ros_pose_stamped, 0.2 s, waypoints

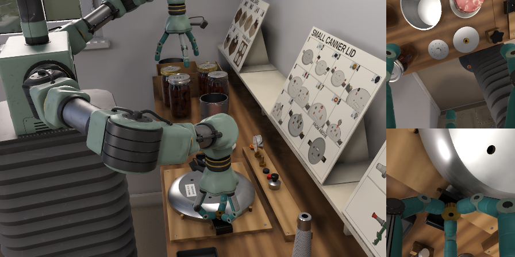R 397 -393 33, 0 0 -100, 100 -7 0, 18, tips 0 -17 131, 15 8 132, -15 8 131. L 459 160 299, 0 0 -100, 0 -100 0, 142, tips 0 82 147, 71 -41 147, -71 -41 147. Base. Camera 129 -1177 673, 24 87 -43, 96 -29 -5
right_pose: {position: {x: 0.3974, y: -0.3928, z: 0.0329}, orientation: {x: 0.730, y: 0.683, z: 0.000, w: 0.000}}
right_gripper: {position: 0.0183}
right_thumb: {thumb_x: 0.0000, thumb_y: -0.0171, thumb_z: 0.1314}
right_index: {index_x: 0.0151, index_y: 0.0084, index_z: 0.1317}
right_middle: {middle_x: -0.0149, middle_y: 0.0084, middle_z: 0.1314}
left_pose: {position: {x: 0.4594, y: 0.1601, z: 0.2986}, orientation: {x: -1.000, y: 0.000, z: 0.001, w: 0.001}}
left_gripper: {position: 0.1421}
left_thumb: {thumb_x: 0.0000, thumb_y: 0.0820, thumb_z: 0.1466}
left_index: {index_x: 0.0711, index_y: -0.0410, index_z: 0.1465}
left_middle: {middle_x: -0.0711, middle_y: -0.0410, middle_z: 0.1465}
base: {forward: 0.0000, left: 0.0000, turn_left: 0.000}

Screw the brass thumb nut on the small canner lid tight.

right_pose: {position: {x: 0.3977, y: -0.3935, z: 0.0334}, orientation: {x: 0.823, y: 0.568, z: 0.000, w: -0.001}}
right_gripper: {position: 0.0037}
right_thumb: {thumb_x: 0.0000, thumb_y: -0.0090, thumb_z: 0.1265}
right_index: {index_x: 0.0032, index_y: 0.0022, index_z: 0.1238}
right_middle: {middle_x: -0.0039, middle_y: 0.0020, middle_z: 0.1237}
left_pose: {position: {x: 0.4594, y: 0.1602, z: 0.2987}, orientation: {x: -1.000, y: 0.000, z: 0.001, w: 0.001}}
base: {forward: 0.0000, left: -0.0002, turn_left: 0.000}
